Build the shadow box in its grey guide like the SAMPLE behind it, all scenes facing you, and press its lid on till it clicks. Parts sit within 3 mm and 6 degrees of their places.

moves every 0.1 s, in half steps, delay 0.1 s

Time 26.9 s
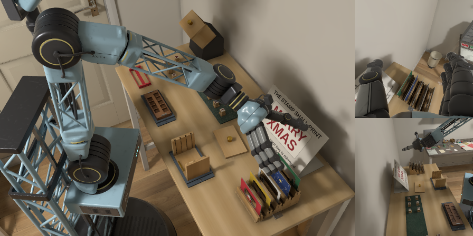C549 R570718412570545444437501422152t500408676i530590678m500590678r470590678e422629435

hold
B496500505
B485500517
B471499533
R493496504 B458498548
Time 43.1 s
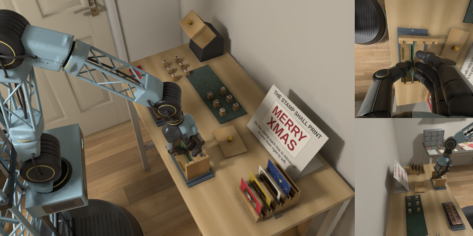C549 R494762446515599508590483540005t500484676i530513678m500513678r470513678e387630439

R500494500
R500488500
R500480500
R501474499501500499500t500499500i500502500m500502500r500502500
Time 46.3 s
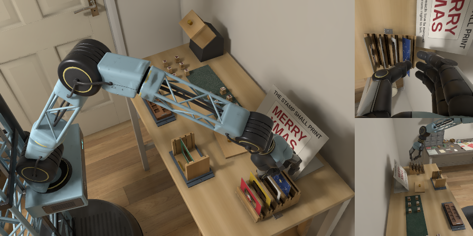C549 R568748412537591517583459537009t500483676i530515678m500515678r470515678e435650431

R501524501490500518500
R500522503
R500516500
R499510499t500502500i500498500m500498500r500498500
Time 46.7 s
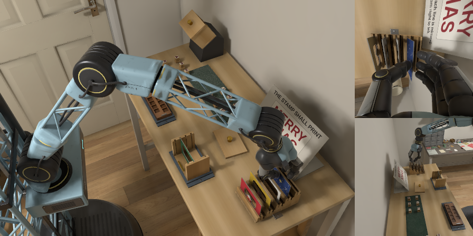C549 R569752412527595512587470539009t500483676i530515678m500515678r470515678e442655434

R500506500t500505500i500495500m500495500r500495500
R500504500i500495500m500495500r500495500
R500502500t500505500i500495500m500495500r500494500
Rt500505500i500495500m500495500r500495500
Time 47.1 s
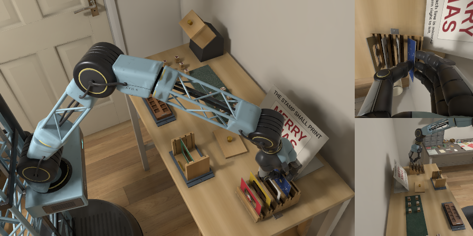C549 R569754412527595512587470539001t500487676i530511678m500511678r470511678e443655434

Rt500502499i500499499m500499499r500499499
Rt500505497i500498498m500498498r500498498
R500500500500500503500t500507496i500497498m500497498r500497498
R501494501496500513500
R504486501490500521500i500496499m500496499r500496499
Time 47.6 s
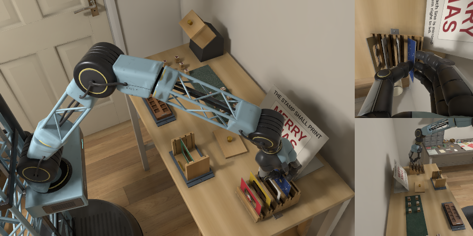C549 R569754412527596512587471539000t500488675i530510678m500510678r470510678e443655434

R506474503490500518500
R501464501494500511500
R496450501
R493446510
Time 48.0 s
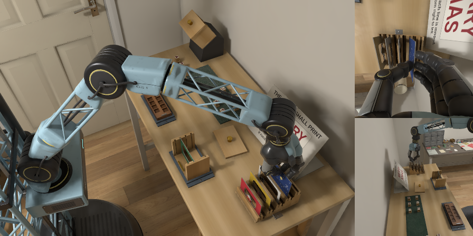C549 R569749413516599507590483541000t500488675i530509678m500509678r470509678e448659437

R479438530499500501500
R462436547
R442446561
R428460566
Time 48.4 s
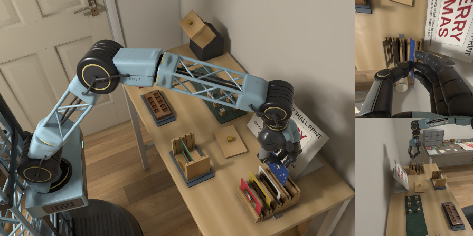C549 R565737418515599506590484541000t500488675i530509678m500509678r470509678e442655439

R418474568
R412482562
R406490556
R404494551
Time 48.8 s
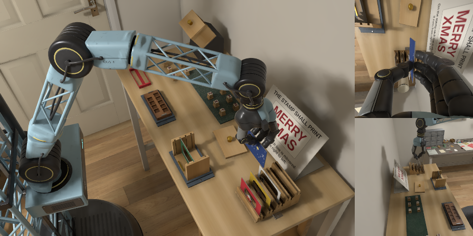C549 R548731431515599506590484541000t500488675i530509678m500509678r470509678e425644444

R401498548
R399502543
R398506539
R398508536
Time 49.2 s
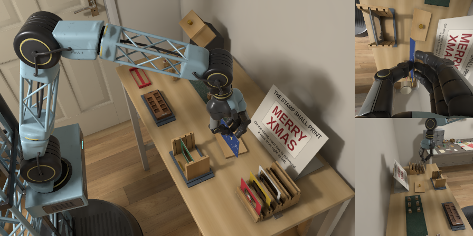C549 R528731442515599506590483540000t500488675i530509678m500509678r470509678e405635444

R409512531
R426514525
R446518517
R465518513
